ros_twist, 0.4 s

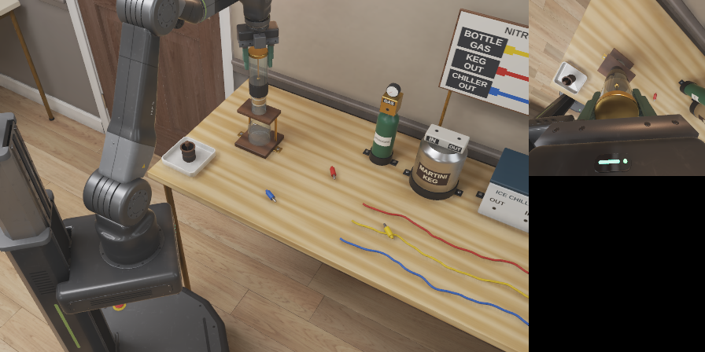R 480 390 309, 0 0 -100, 100 -4 0, 57. Base. Camera 223 -890 1184, 14 68 -72, 98 -21 -1

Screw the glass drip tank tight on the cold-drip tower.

twist: {linear: {x: -0.002, y: -0.001, z: -0.002}, angular: {x: 0.01, y: -0.02, z: -0.87}}
gripper: {position: 0.070}
cmd_vel: {linear: {x: 0.000, y: 0.000}, angular: {z: 0.000}}
